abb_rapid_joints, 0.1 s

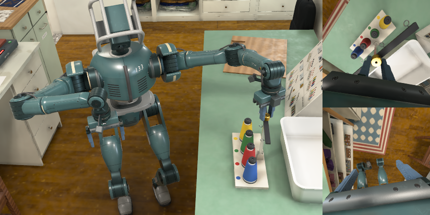R joints 111 41 -89 111 -70 98 -108, 392 -140 209, 0 0 -100, 0 -100 0, 110. L joints 116 54 -99 57 -83 109 -166, 515 469 257, 0 0 -100, -18 98 0, 28. Torso joints 307. Base. Camera 1421 -133 1168, -76 16 -63, 26 96 -7
T_ROB_R: MoveAbsJ [110.6,40.6,-88.8,111.0,-70.0,97.8,-108.1], vmax, fine, tool0;
T_ROB_R: g_MoveTo 110.0;
T_ROB_L: MoveAbsJ [116.4,53.5,-99.4,57.4,-83.5,108.7,-166.0], vmax, fine, tool0;
T_ROB_L: g_MoveTo 28.3;
Set_torso [307.2];
Set_base [0.0,0.0,0.0];

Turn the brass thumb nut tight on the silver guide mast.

T_ROB_L: MoveAbsJ [116.5,53.3,-99.3,57.0,-83.5,108.9,-166.2], vmax, fine, tool0;
T_ROB_L: g_MoveTo 43.3;
Set_base [-0.1,0.0,0.0];
